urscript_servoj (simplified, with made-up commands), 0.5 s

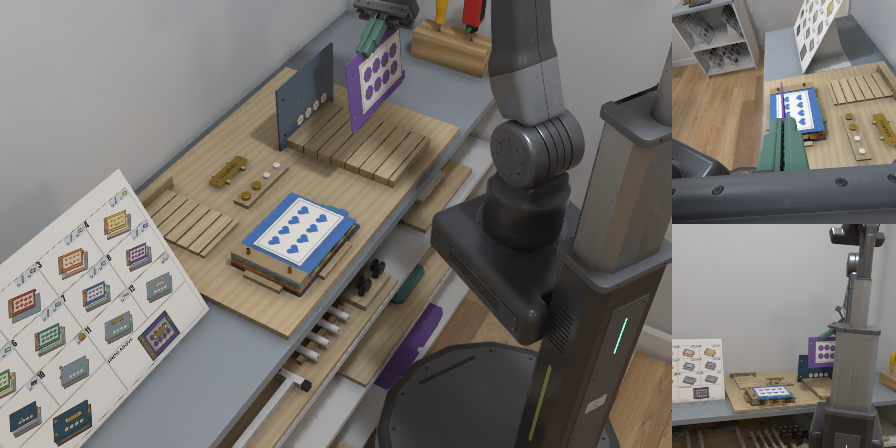R joints -2 27 89 52 101 -121, 390 145 1107, -47 76 -46, 87 48 -10, 1. Torso joints 474. Base. Camera -764 841 1961, 63 -35 -69, -49 -87 -1
servoj([-0.0388, 0.4784, 1.5466, 0.9068, 1.7640, -2.1070])
rq_move(253)
set_torso([0.474])
set_base([0.000, 0.000, 0.0000])

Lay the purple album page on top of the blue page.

servoj([-0.3220, 0.4846, 1.5101, 0.9795, 1.7253, -1.4917])
rq_move(255)
set_base([0.000, 0.000, 0.0001])
